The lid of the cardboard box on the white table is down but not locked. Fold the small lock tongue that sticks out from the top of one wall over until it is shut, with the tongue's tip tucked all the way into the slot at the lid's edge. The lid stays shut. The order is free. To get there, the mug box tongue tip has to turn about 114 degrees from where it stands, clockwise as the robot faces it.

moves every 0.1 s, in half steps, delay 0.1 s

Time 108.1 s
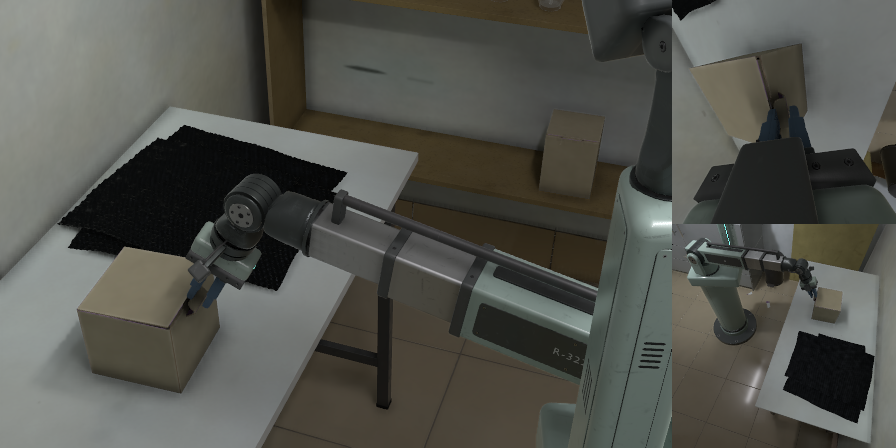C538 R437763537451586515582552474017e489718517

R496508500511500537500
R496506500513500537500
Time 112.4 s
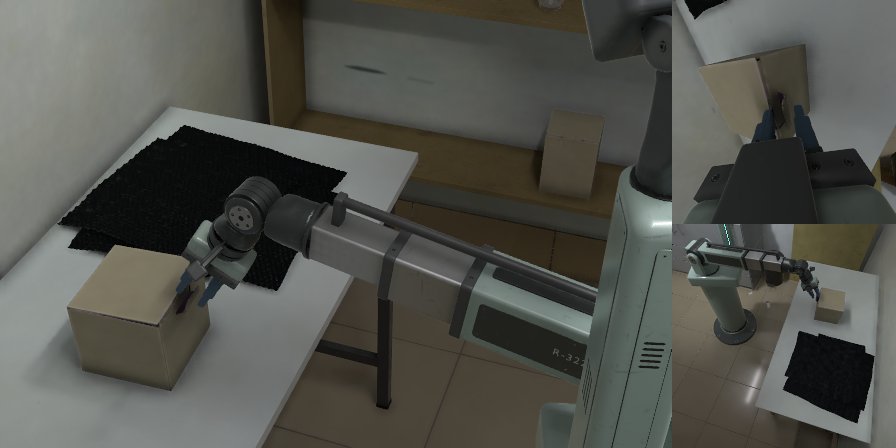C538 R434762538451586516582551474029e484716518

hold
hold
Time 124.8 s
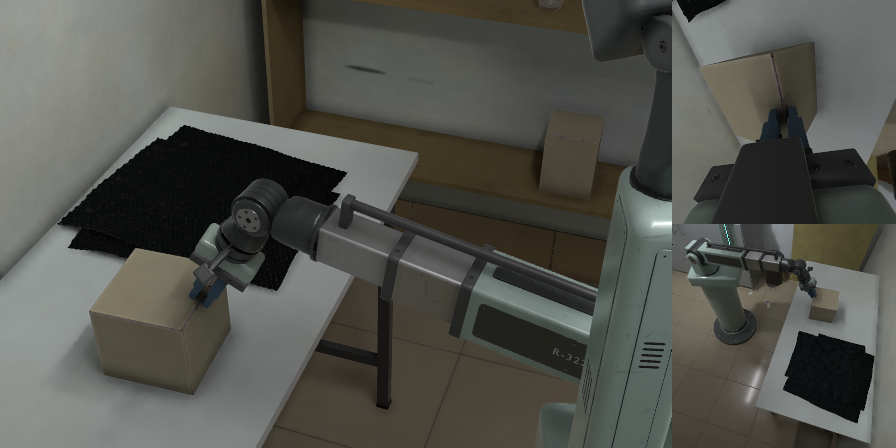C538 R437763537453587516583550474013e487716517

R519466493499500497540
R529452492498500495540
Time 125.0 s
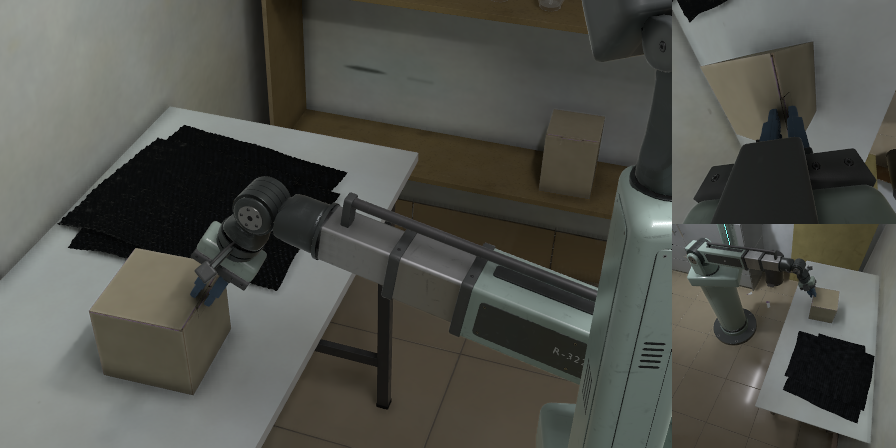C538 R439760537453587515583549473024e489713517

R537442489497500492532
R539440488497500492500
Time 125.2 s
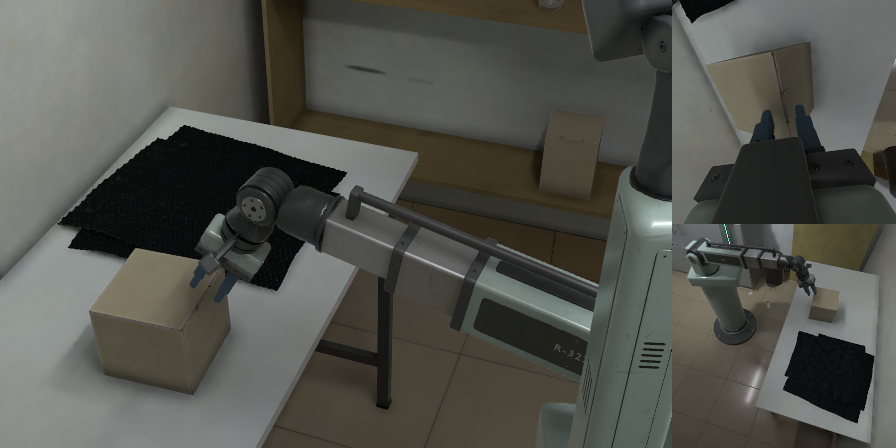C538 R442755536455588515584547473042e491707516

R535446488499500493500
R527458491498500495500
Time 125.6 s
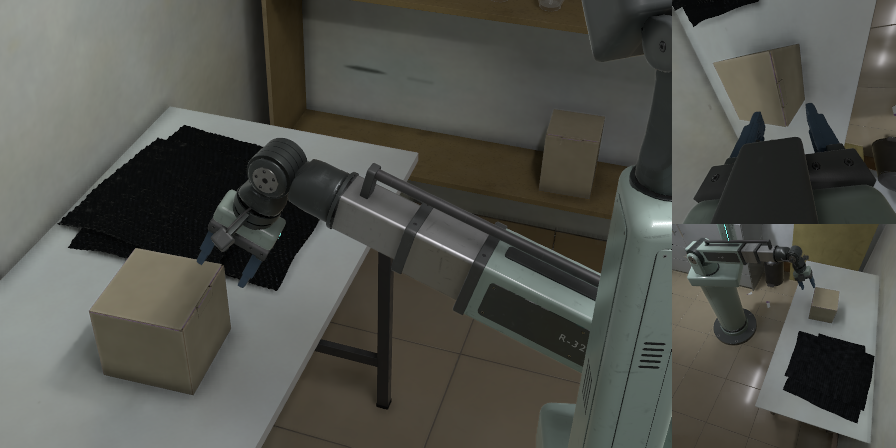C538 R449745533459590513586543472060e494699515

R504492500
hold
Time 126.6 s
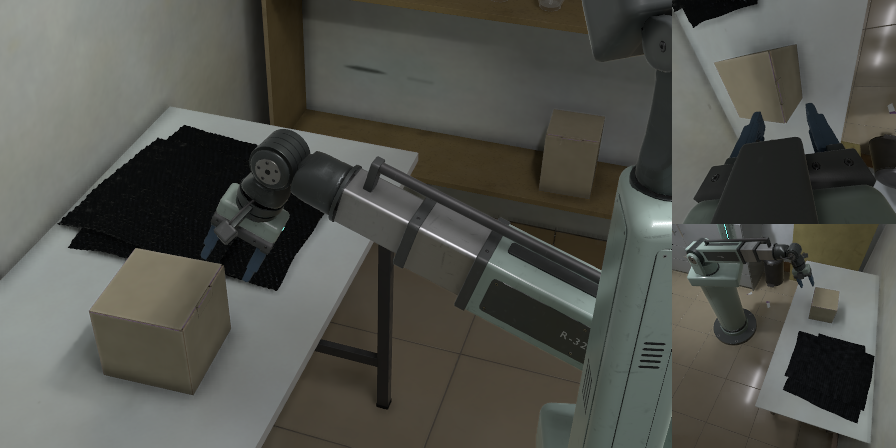C538 R450743533460591513586542472060e495698515

done
